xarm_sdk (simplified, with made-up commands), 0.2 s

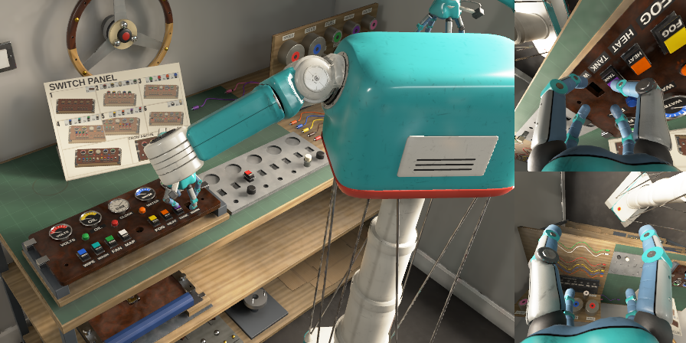R 384 -162 474, 0 0 -100, 0 100 0, 126, tips 0 -73 123, 72 0 123, 0 72 123, -72 0 123. L 166 542 94, 8 -11 -99, -57 81 -13, 47, tips 0 28 120, 32 0 123, 0 -32 123, -32 0 123. Base. Camera -996 509 1111, 78 -11 -62, -9 -99 6
right.set_servo_cartesian([384.5, -162.0, 473.9, 179.9, 0.0, -180.0])
right.set_gripper_position(850)
right.move_thumb(0.0, -72.6, 123.2)
right.move_index(72.4, 0.0, 123.3)
right.move_middle(0.0, 72.4, 123.3)
right.move_ring(-72.4, 0.0, 123.3)
left.set_servo_cartesian([166.4, 541.5, 94.4, -172.3, 0.2, -144.7])
left.set_gripper_position(314)
left.move_thumb(0.0, 28.5, 120.4)
left.move_index(32.1, 0.0, 123.3)
left.move_middle(0.0, -31.5, 123.0)
left.move_ring(-31.8, 0.0, 123.1)
base.move(0.0, 0.0, 0.0)

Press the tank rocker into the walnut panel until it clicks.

right.set_servo_cartesian([386.4, -159.7, 474.0, 180.0, -0.1, -180.0])
left.set_servo_cartesian([167.9, 537.9, 81.7, -170.4, -0.2, -144.7])
left.set_gripper_position(353)
left.move_thumb(0.0, 34.5, 125.4)
left.move_index(32.7, 0.0, 123.3)
left.move_middle(0.0, -32.0, 122.9)
left.move_ring(-31.1, 0.0, 123.1)
